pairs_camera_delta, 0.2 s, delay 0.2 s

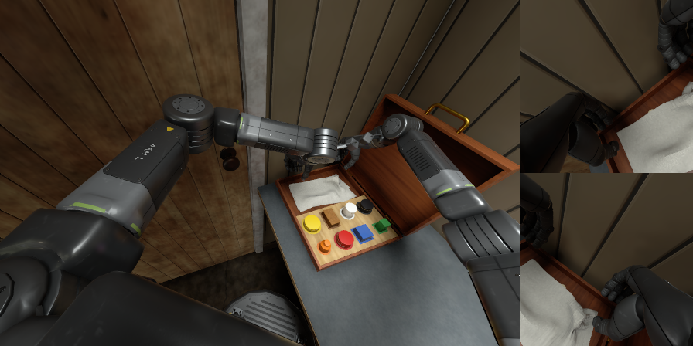R 309 -41 690, -9 74 67, -43 -64 64, 34, tips 15 22 124, 21 72 126, 4 71 126, -13 71 122, -27 74 109. L 147 -1 654, 3 71 71, 22 69 -69, 26, tips 15 -26 124, 21 -67 125, 4 -67 125, -13 -68 122, -28 -70 109. Base. Head 18 48. Camera 1428, -1 -66 -75

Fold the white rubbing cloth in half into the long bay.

R: position x=+0 y=-2 z=-2 rotation rx=-0.1 ry=-0.1 rz=+0.0 grip=+1 thumb thumb_x=+0 thumb_y=+0 thumb_z=+0 index index_x=+0 index_y=+0 index_z=+0 middle middle_x=+0 middle_y=-1 middle_z=+0 ring ring_x=+1 ring_y=+0 ring_z=+0 little little_x=+0 little_y=+0 little_z=-1 | L: position x=+0 y=-2 z=-2 grip=+1 thumb thumb_x=+0 thumb_y=+0 thumb_z=+0 index index_x=+0 index_y=+0 index_z=+0 middle middle_x=-1 middle_y=-1 middle_z=+0 ring ring_x=+0 ring_y=+0 ring_z=+0 little little_x=+0 little_y=-1 little_z=+0 | base forward=+0 left=+0 turn_left=+0.0
